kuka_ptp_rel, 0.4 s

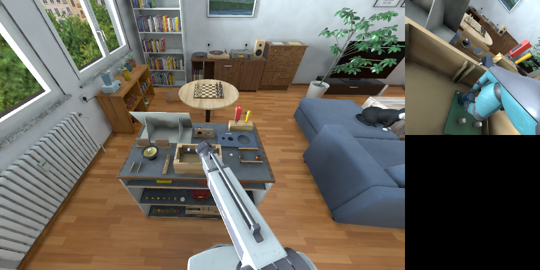R joints -19 78 78 -27 -49 47, 676 166 78, 0 0 -100, 96 -27 0, 2, tips 15 31 122, 16 63 122, 7 33 70, -8 28 64, -17 31 56. Torso joints 694. Base. Camera 36 174 879, 73 2 -69, 2 -100 0

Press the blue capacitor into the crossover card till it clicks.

PTP_REL {A1 -0.14, A2 -0.93, A3 2.3, A4 -0.45, A5 0.76, A6 0.72}
GRIP(0.0)
